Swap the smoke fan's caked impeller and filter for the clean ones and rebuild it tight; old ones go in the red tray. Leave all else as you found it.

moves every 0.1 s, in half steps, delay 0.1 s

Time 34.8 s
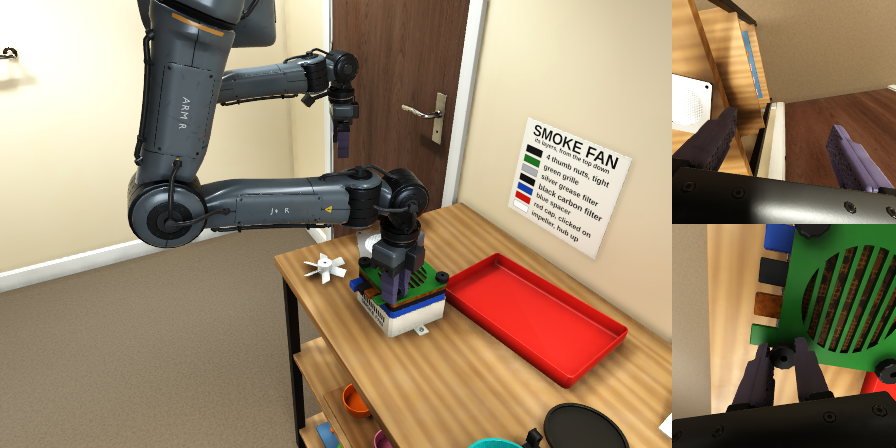C533 R529644419500600500558500581024e444575389 L504623544500600500487500599094e421572507

R499500503500386500500
R499500503500386500500
R499500503500384500500
R499500503500384500500
R501500502499384498500
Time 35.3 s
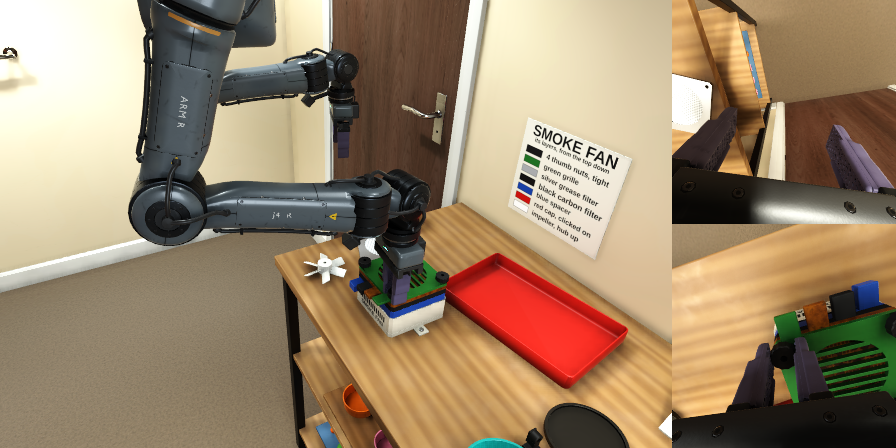C533 R529644419500600501454499589024e445576391 L504623544500600500487500599094e421572507

R500500500499384498500
R500500500499384498500
R501500502499384498500
R501500502500384500500e534508502
R501500502500384500500
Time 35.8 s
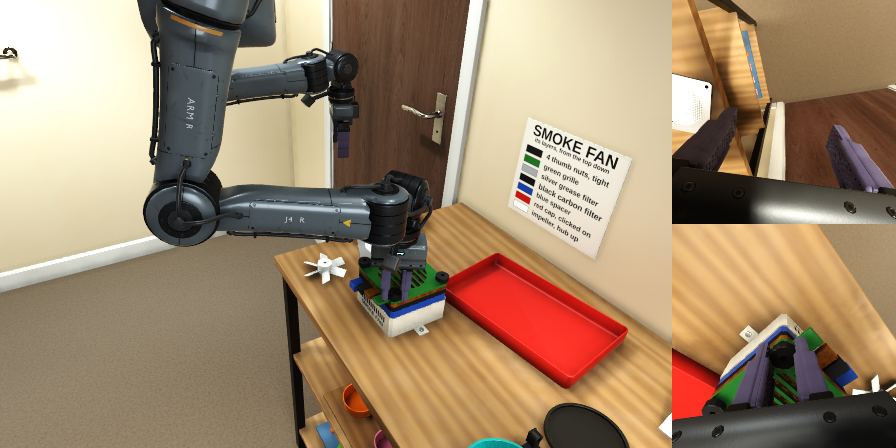C533 R529644419500600500400500498024e450577392 L504623544500600500487500599094e421572507

R501500502499384498500e514502498
R501500502500384500500e499502498
R501500502500386500500e498500496
R501500502500384500500e501500497
R501500502500384500500e500500500
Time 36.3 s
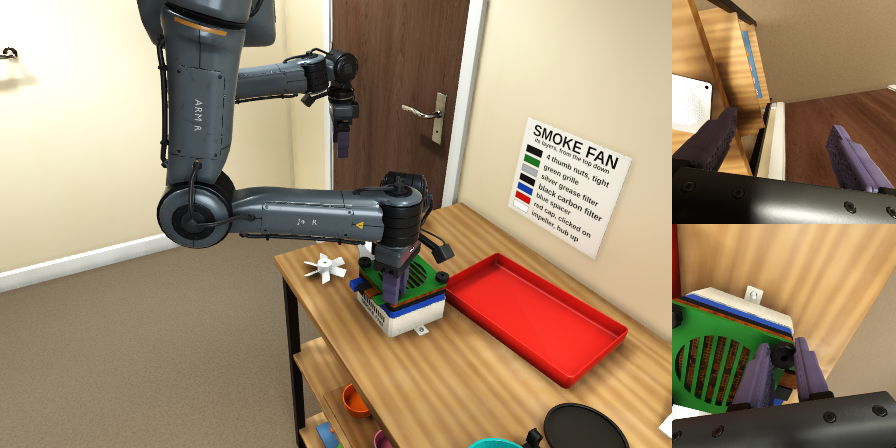C533 R529643419500600500457500410024e454578393 L504623544500600500487500599094e421571507

R501500502502384499510e499500498
R501500502502384499509e500500500
R501500502500392500500e504500503
R501500502500434500500
R500500500500476500500
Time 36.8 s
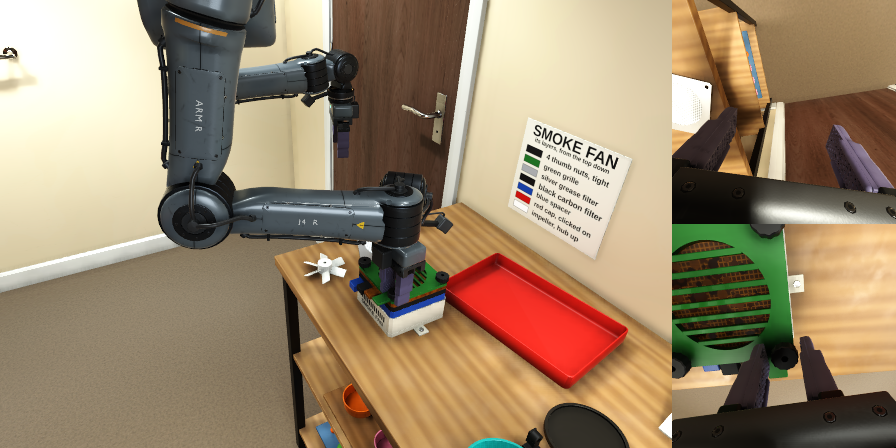C533 R529643420500600500560500420034e454578392 L504623544500600500487500599094e421572507

hold
hold
hold
hold
R500500500500550500500
R500500500500600500500
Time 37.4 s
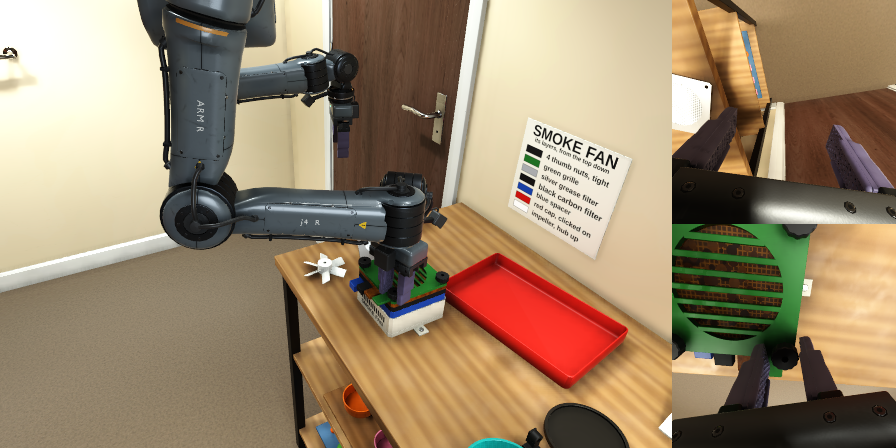C533 R529643420500600500568500427033e455578392 L504623544500600500487500599094e421572507

R498500501500616500500
R500500500500616500500
R499500498500614500500
R500500500499616498500
R500500500499614498500
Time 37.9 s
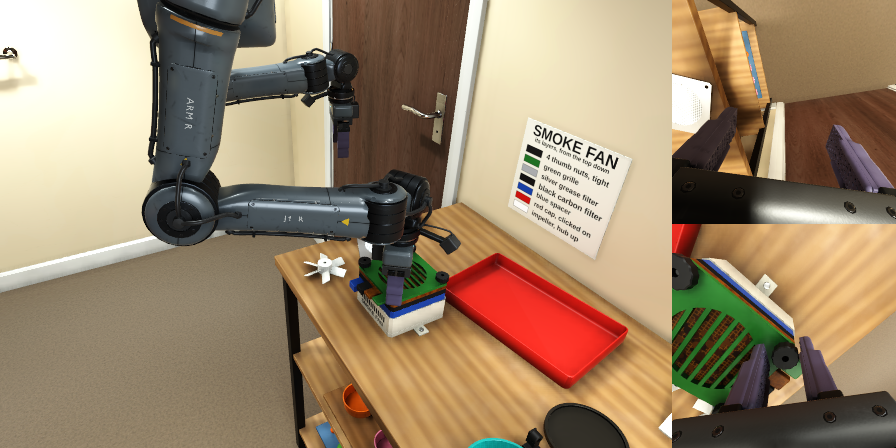C533 R529643420499600500471500404033e448577392 L504623544500600500487500599094e421572507

R502498499500614500500
R500500500500616500500
R500500500500616500500
R499500498499614498500
R500500500499614498500
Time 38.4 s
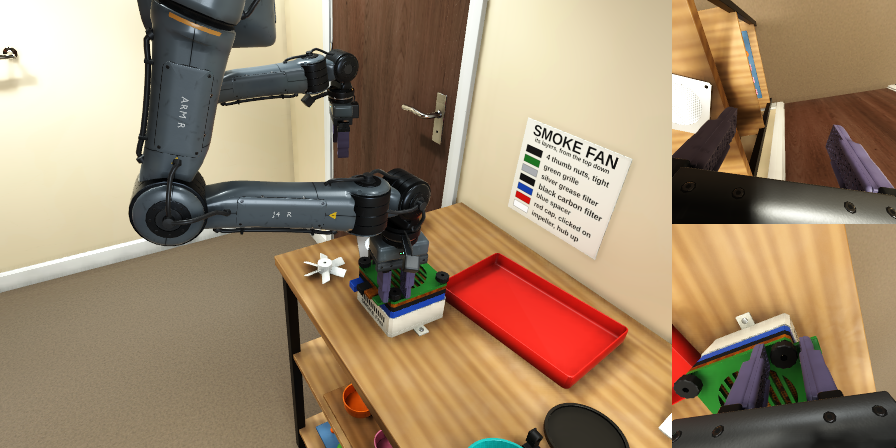C533 R529643420500600500401500483033e445576391 L504623544500600500487500599094e421572507

R500500500500616500500
R500500500500616500500
R500500500500614500500
R501500497500614500500
R500500500500616500500
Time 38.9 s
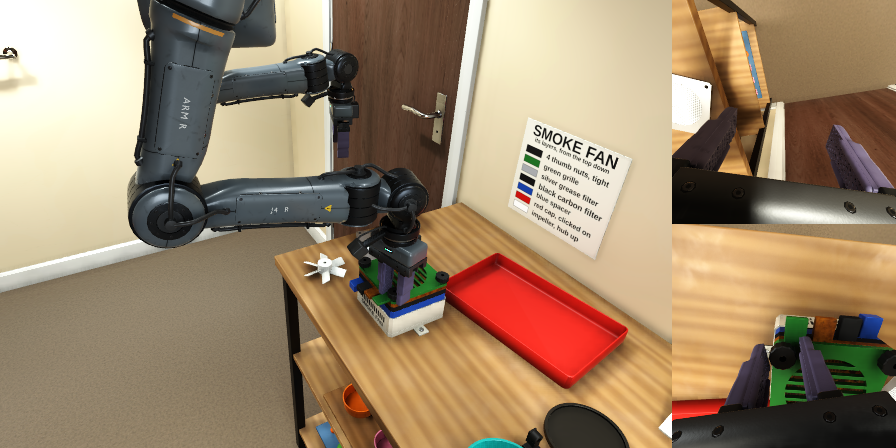C533 R529643420500600500441500580033e445575389 L504623544500600500487500599094e421572507

R501500502500616500500
R502500499500616500500e522508505
R499500498500616500500
R500500500500614500500
R500500500500614500500
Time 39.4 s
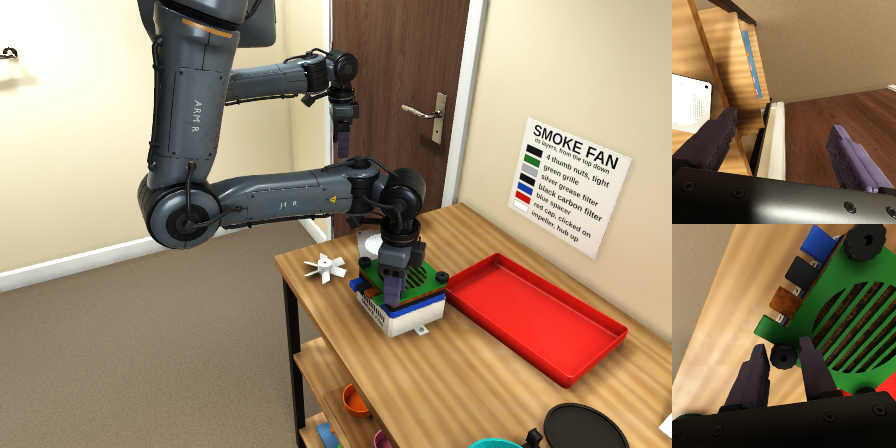C533 R529643420500600500546499589033e449577390 L504623544500600500487500599094e421572507

R500500500500616500500
R500500500501616502500
R500500500501616502500e513502500
R499500498498614501500e501498493
R498502496498614501500e500498496
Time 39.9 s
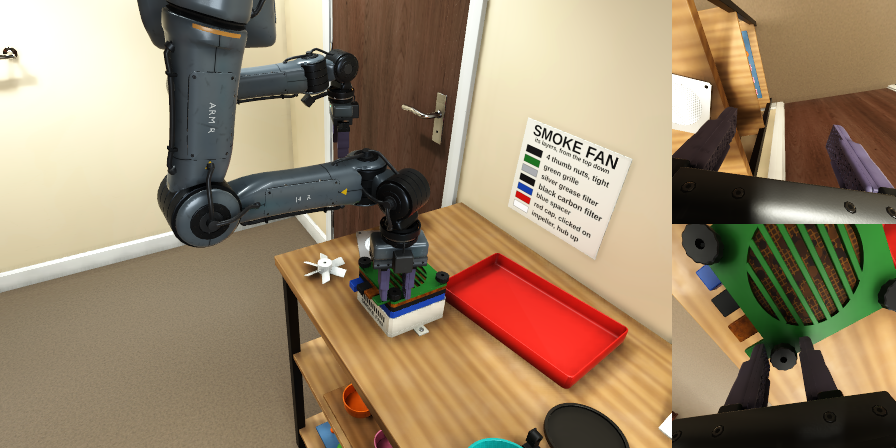C533 R529643420500600501600500499033e454578393 L504623545500600500487500599094e421572507

R500500500500616500500e501500502
R501500502500618500500e500502500
R500500500500616500467e499500498
R499500498500616500500e497500499
R500500500500608500500
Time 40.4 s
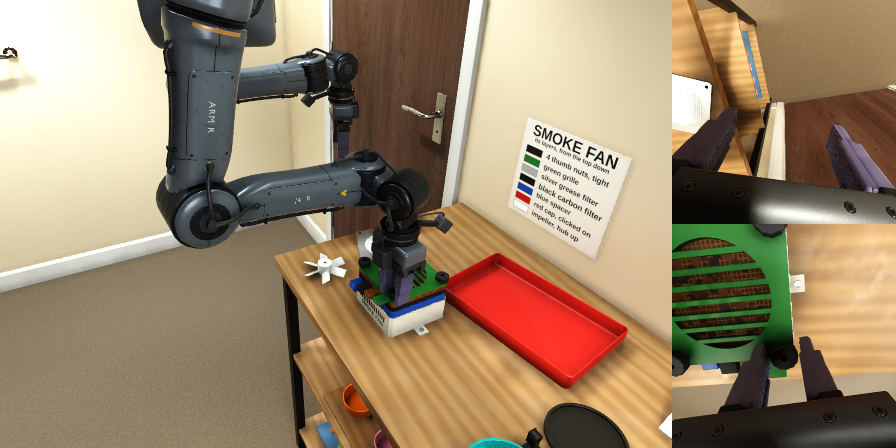C533 R529643420500600500554500416033e454578392 L504623544500600500487500599094e421571507

R500500500500566500500e506502504
R502500499500514500500
R502500499499454498500
R502500499499406498500
R503498501500388500500
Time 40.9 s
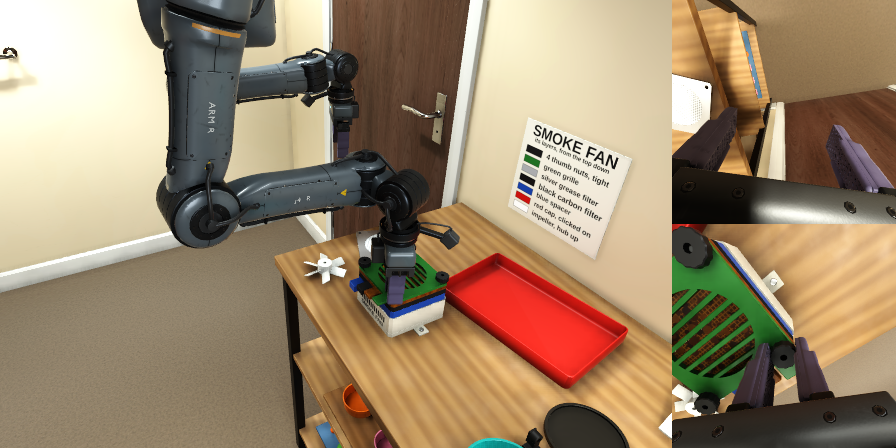C533 R528643419500600500510500400025e453578393 L504623544500600500487500599094e421572507

R503498501500384500500
R501498502500382500500
R501498502500384500500
R501498502500384500500
R502498504500384500500
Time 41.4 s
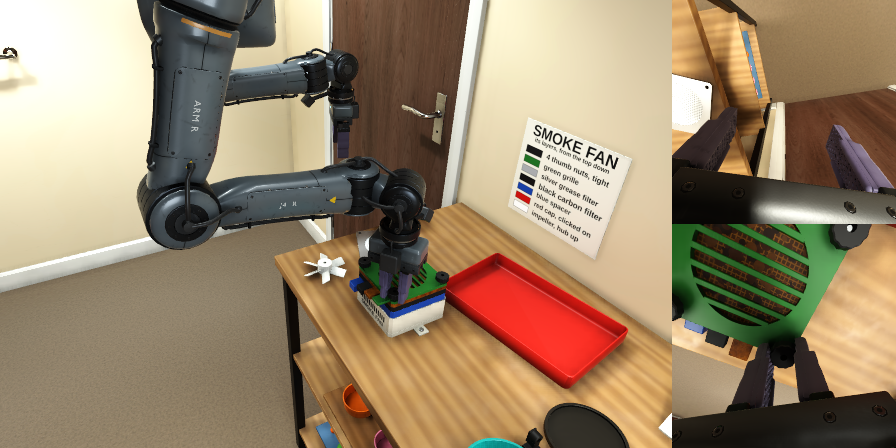C533 R529643419500600500588500453025e448576390 L504623544500600500487500599094e421572507

R500498504500386500500
R500498504500386500500
R499498503500384500500
R499498503500384500500
R497498504500384500500
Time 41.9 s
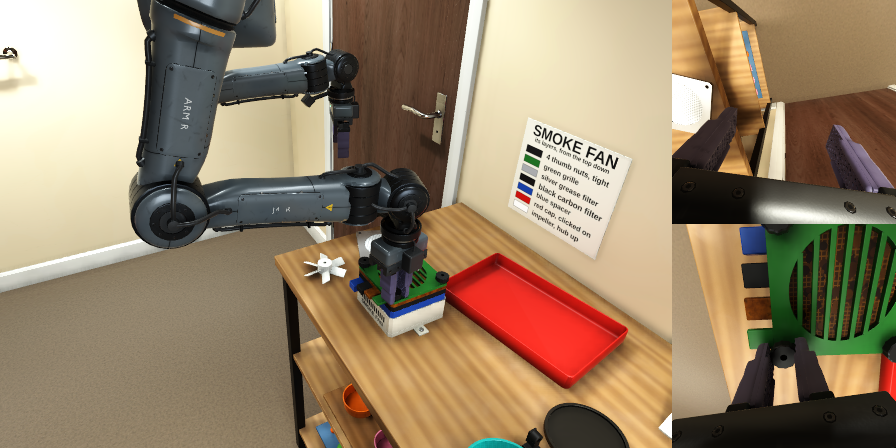C533 R529643419500600500575500567025e445575389 L504623544500600500487500599094e421572507

R497496504500384500500
R497496504500384500500
R496496502500386500500
R496496502500386500500
R498496501500384500500
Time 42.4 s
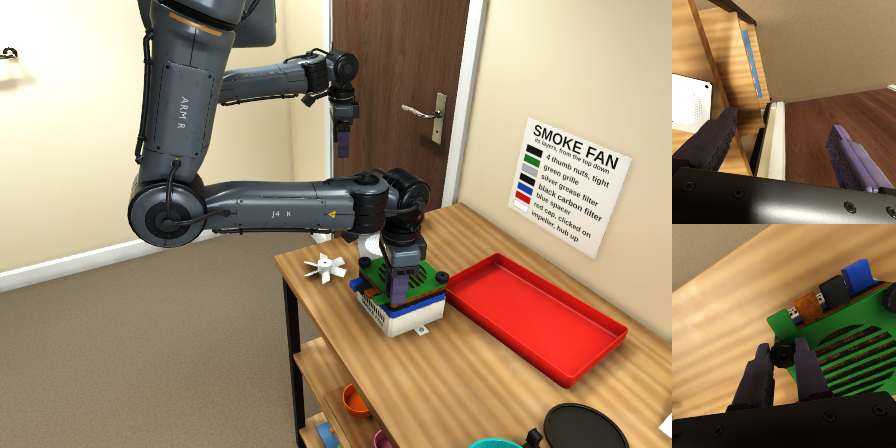C533 R529643419500600500474500597025e445575390 L504623544500600500487500599094e421572507

R498496501500384500500
R497496499500384500500
R497496499498384501500
R499496498498386501500
R499496498500386500500
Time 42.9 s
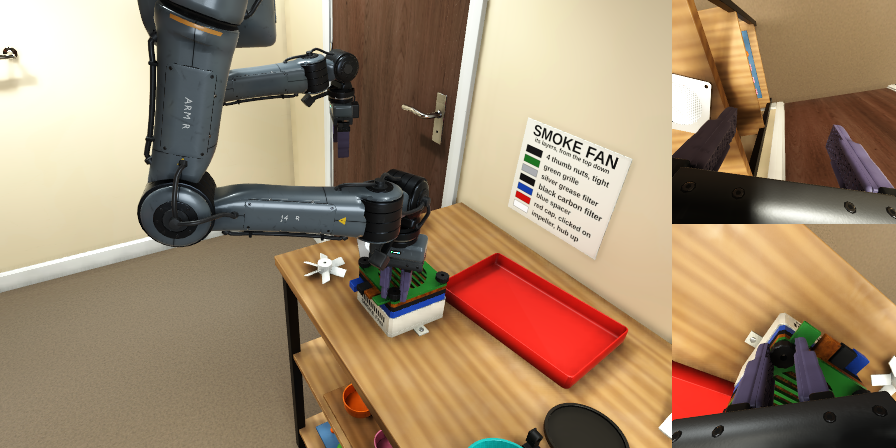C533 R529643420500600500402500519025e448577391 L504623545500600500487500599094e421572507

R499496498500384500500
R502496499498384501500
R502496499500384500500e510502511
R502496499500384500500e496498506
R502494499500392500500e493502508
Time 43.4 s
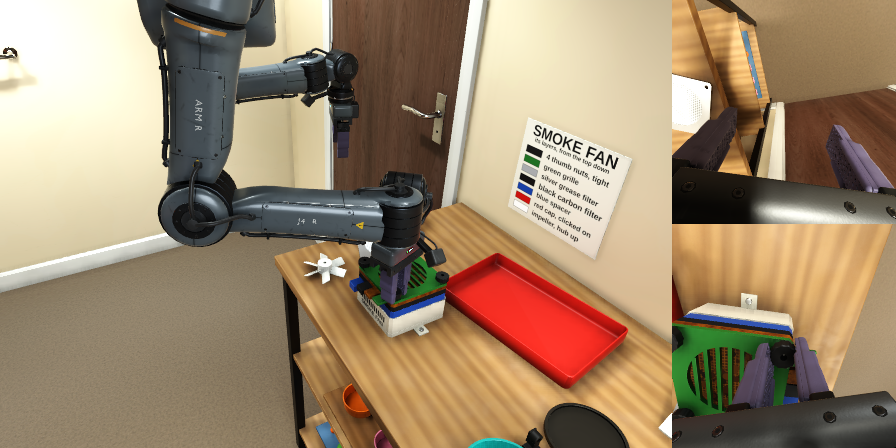C533 R529643420500600500438500421025e454578393 L504623544500600500487500599094e421571507

R503494501500434500500
R503498501500478500500
hold
hold
R502488499499528498500
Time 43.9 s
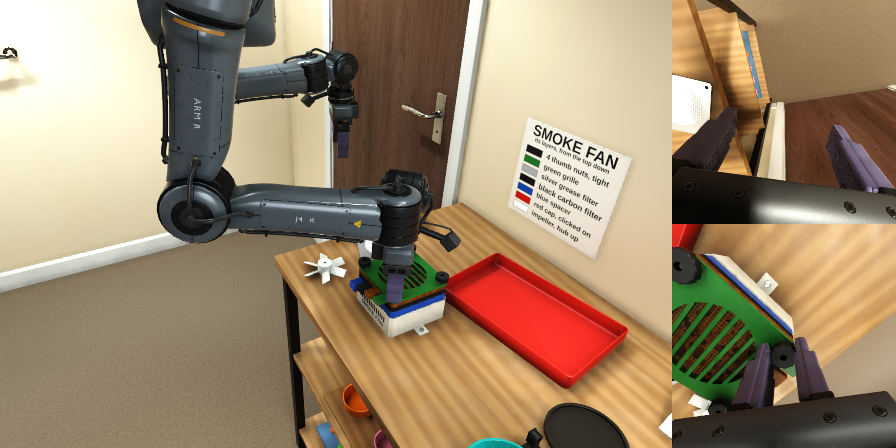C533 R529643419499600500486500401025e453578396 L504623544500600500487500599094e421571507

R502476495499558498500
R501480473500582500500
R496498449500598500500
R494522426500604500500
R493544410500604500500
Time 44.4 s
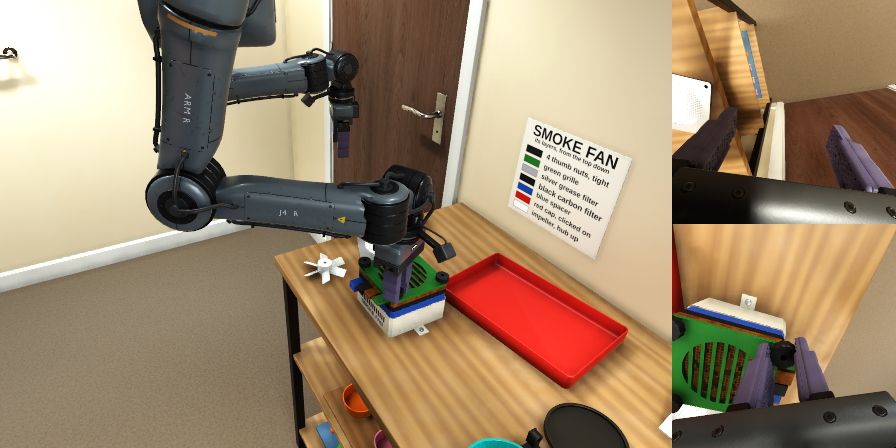C533 R529639416499600500442500419025e447577400 L504623545500600500487500599094e421571507

R495564414500604500500
R495574429497604499500
R499576456497604499500e493496472
R499572483499602498500
R500556500499602498500
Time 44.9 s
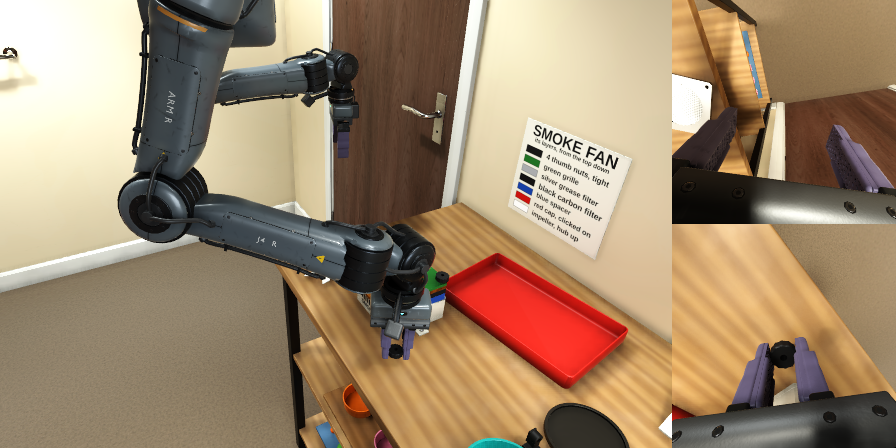C533 R527657394499600500401499516025e443575391 L504623544500600500487500599094e421571507

R500538500500600500500
R500524500500586500500
R499514503498566501511
R500504500498536501500
hold
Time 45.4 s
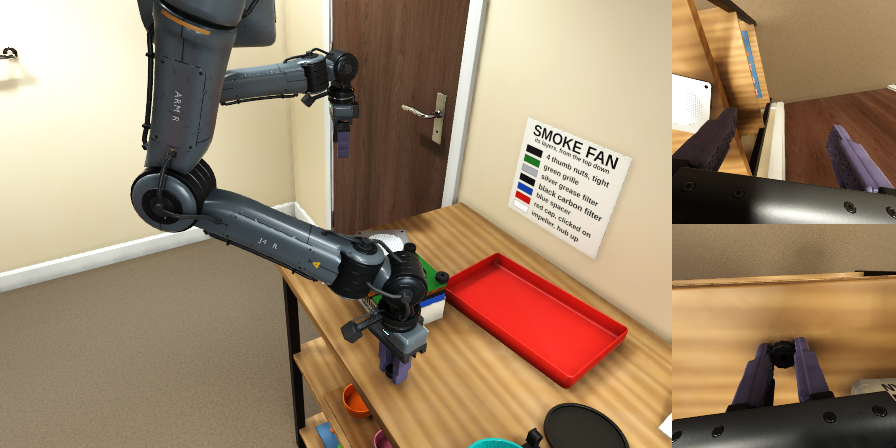C533 R527667393500600500447500585025e444576399 L504623545500600500487500599094e421571507

R500500500500500500500
hold
hold
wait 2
R500472500500528500500
R503442505500558500500
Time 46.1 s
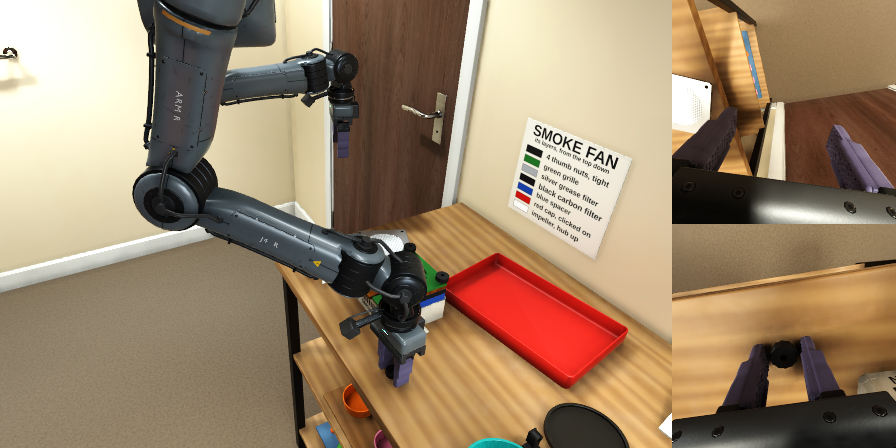C533 R527667393500600500451500587036e444576400 L504623544500600500487500599094e421571507

R507422530500582500500
R513410556500598500500
R520406584500604500500
R523410604500604500500
R524432615500604500500
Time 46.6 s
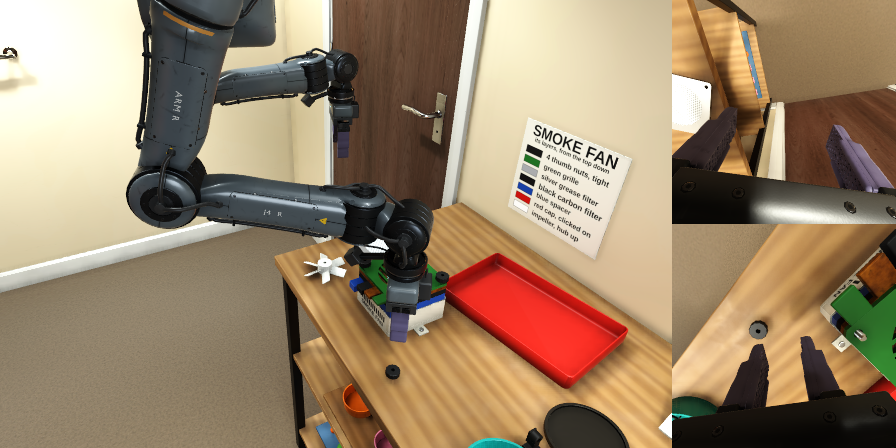C533 R530645405500600500527500596036e443575397 L504623544500600500487500599094e421571507

R522456616501606502500
R522480616501606502500
R524494615501606502500
R526500616500608500500
R525500614500608500500
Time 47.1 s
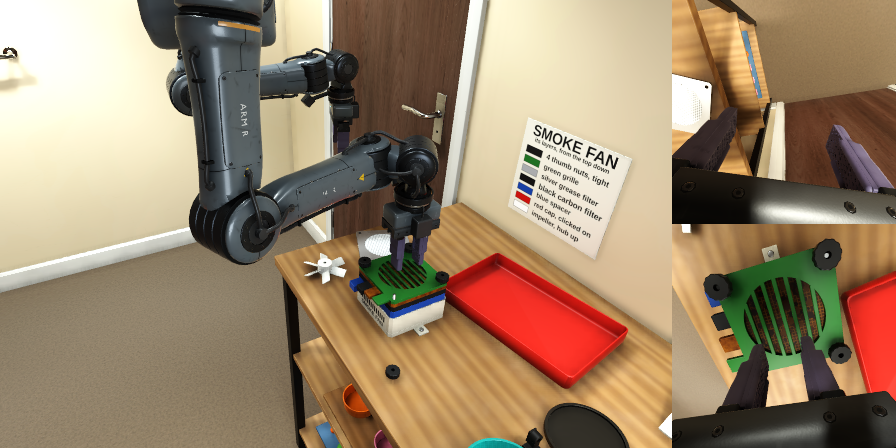C533 R536635436500600500596500529036e471579384 L504623544500600500487500599094e421571507

R520506588502606499500e551500571
R512514558502608499500e512502563
R505530529500608500500e483502557
R504542509500604500500e463502557
R498536501500590500500e464500550
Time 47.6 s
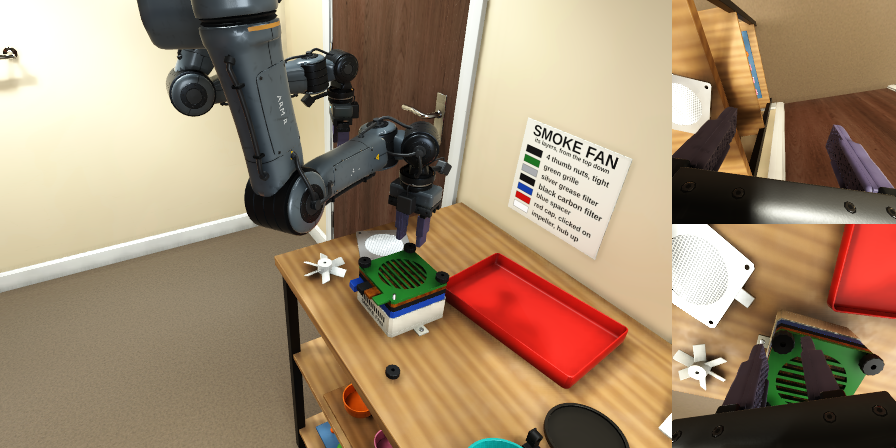C533 R541637457500600500580500441036e483580402 L504623544500600500487500599094e421571507

R497522499500570500500e477500531
R501510497499540498500e488500512
R501504497499514498500e496502502
hold
hold
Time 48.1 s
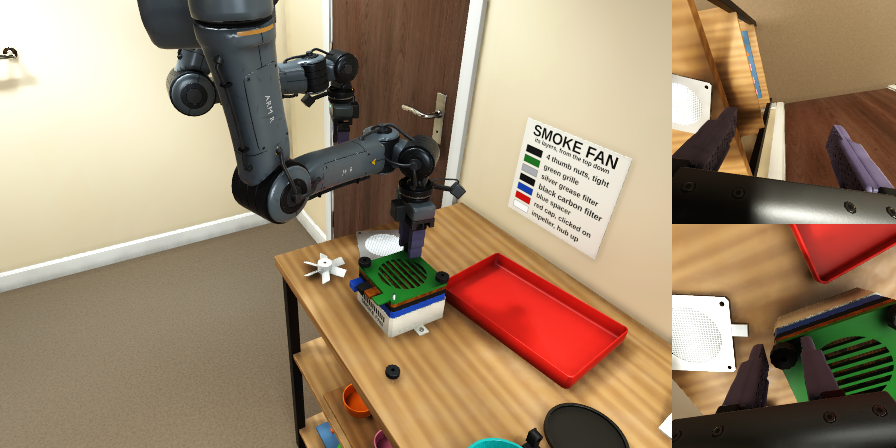C533 R541644457500600500529500404036e477579410 L504623544500600500487500599094e421571507

R500498500500500500464
hold
R502500499
hold
hold
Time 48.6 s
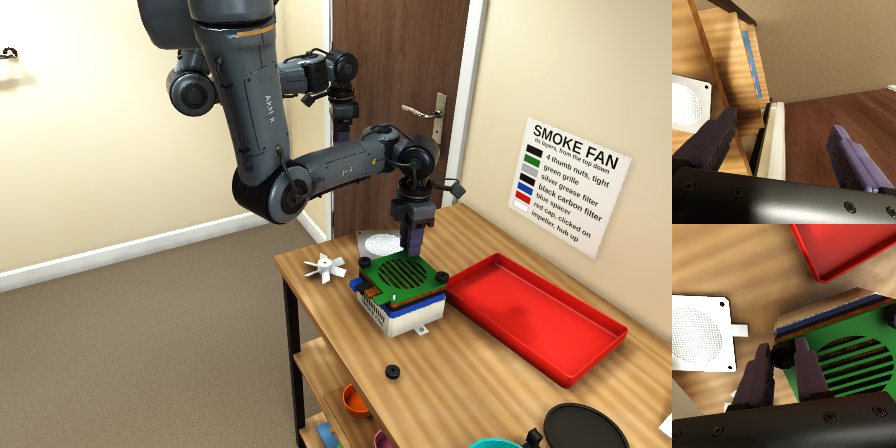C533 R541644457500600500529500404025e477580409 L504623544500600500487500599094e421572507

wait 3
R501500502500494500500
R503500501500454500500
R503500501500408500500
R503500501500386500500
R503500501500382500500
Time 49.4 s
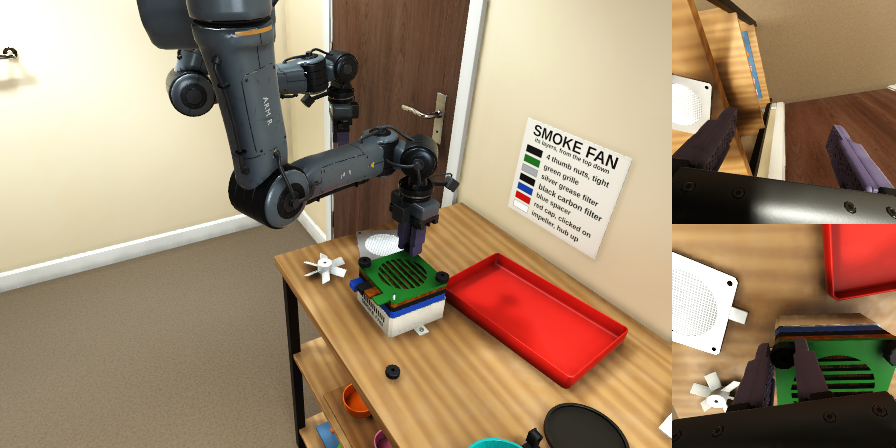C533 R541644457500600500559500419024e477580407 L504623544500600500487500599094e421572507

R501500502500382500500
R501500502500384500500
R501500502500384500500
R501500502500384500500
R501500502500382500500
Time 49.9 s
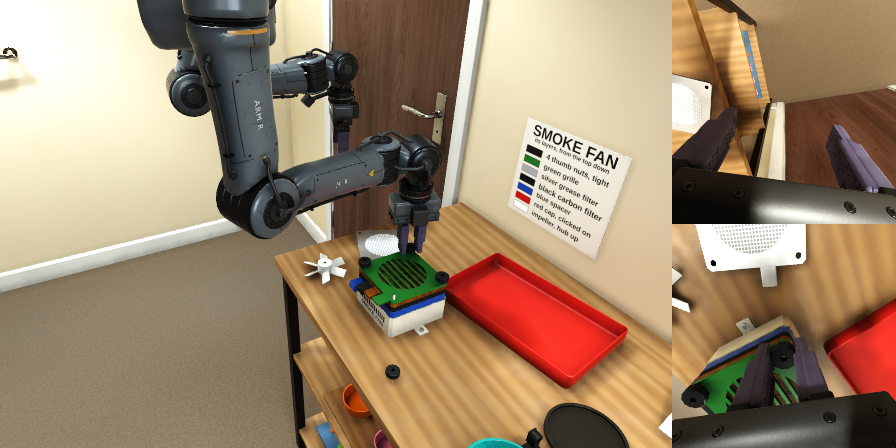C533 R541644457500600500596500528024e473580401 L504623544500600500487500599094e421572507

R501500502500384500500
R501500502500384500500
R501500502500384500500
R501500502500384500500
R501500502500384500500
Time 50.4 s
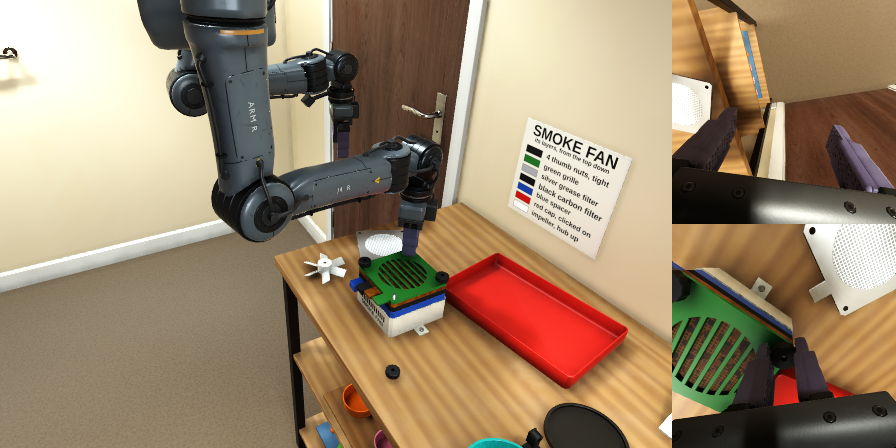C533 R541644457500600500517500599024e472580399 L504623544500600500487500599094e421572507

R501500502500386500500
R501500502500386500500
R501500502500384500500
R501500502500384500500
R501500502500384500500
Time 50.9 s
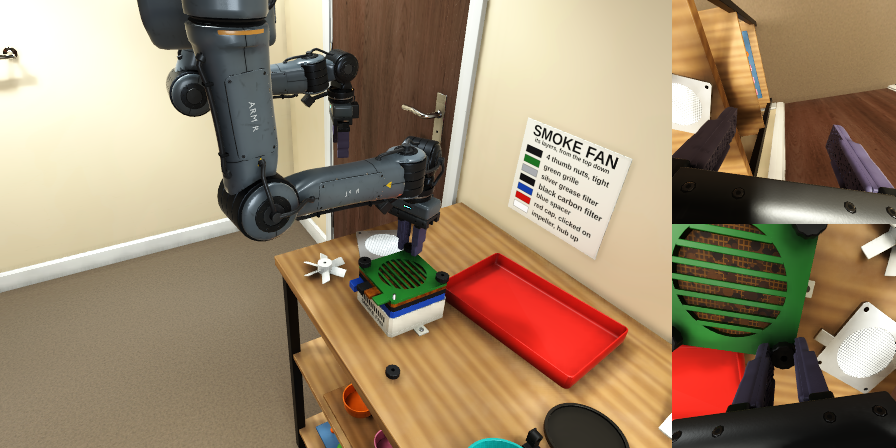C533 R541644457500600500427500568024e473580400 L504623544500600500487500599094e421572507

R501500502500384500500e528498509
R501500502500386500500
R501500502500386500500
R501500502500384500500
R501500502500384500500e526498503
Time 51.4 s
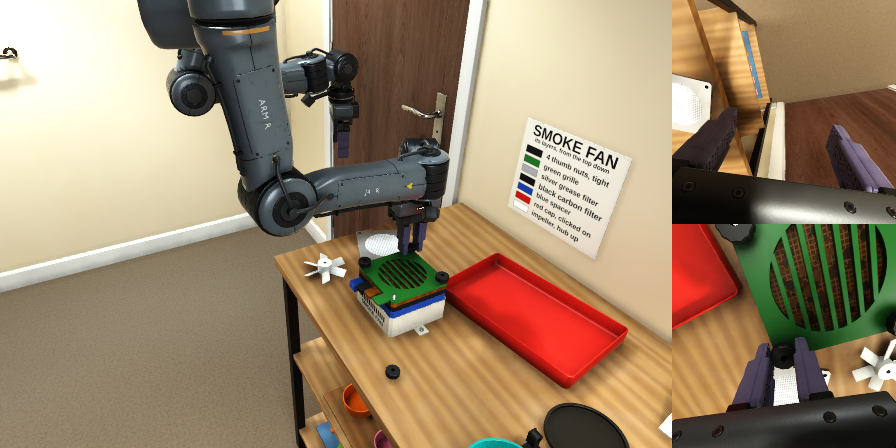C533 R541644457500600500411500455024e480580402 L504623544500600500487500599094e421571507

R503500501500384500500e511500499
R503500501500386500500e502500499
R503500501500386500500e502500499
R501500502500384500500e502500499
R503500501500384500500e502500499
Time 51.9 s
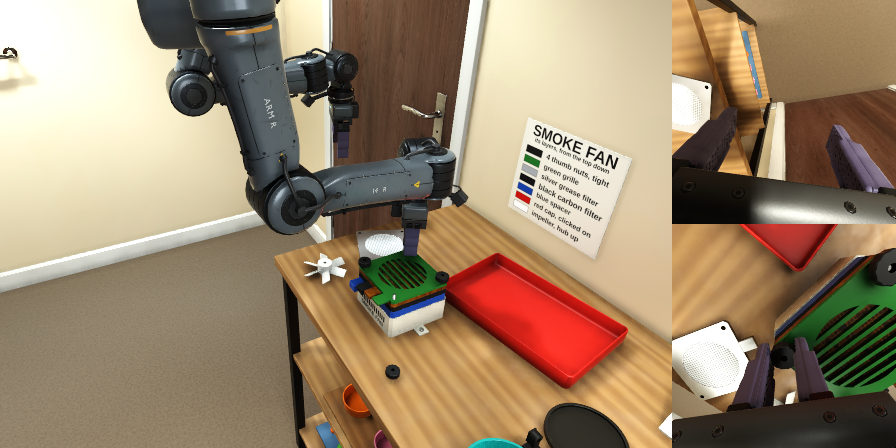C533 R541644457500600500500500400024e483579403 L504623544500600500487500599094e421571507

R503500501500384500510e500500500
R503500501500384500509e500500500
R503500501500390500500e504500500
R503500501500428500500
hold
